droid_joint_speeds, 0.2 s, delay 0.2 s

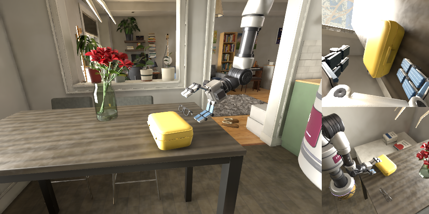R joints 24 64 110 -82 -60 -83, 532 22 110, 50 72 -48, -27 -39 -88, 120. Torso joints 231. Camera 233 571 321, 61 -73 -31, -77 -64 -2

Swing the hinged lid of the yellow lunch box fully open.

[-0.01, 0.00, -0.01, 0.01, 0.00, 0.01, 0.00, 0.000]
